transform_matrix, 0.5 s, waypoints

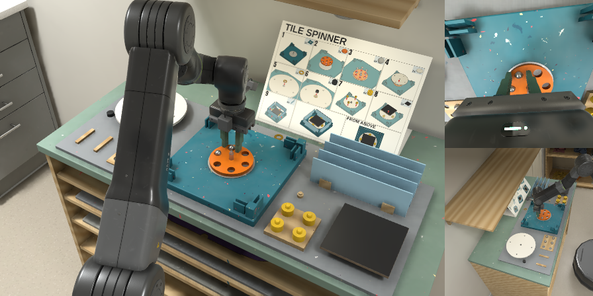R 632 140 58, 0 1 -100, 0 -100 -1, 31. Base. Camera -212 -374 888, 64 41 -65, 53 -85 -1
matrix: 1.000 0.004 0.000 0.632 0.004 -1.000 0.008 0.140 0.000 -0.008 -1.000 0.058; gripper: 0.031
base: 0.000 0.000 0.000

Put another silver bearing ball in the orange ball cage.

matrix: 1.000 0.004 0.001 0.622 0.004 -1.000 0.007 0.153 0.001 -0.007 -1.000 0.087
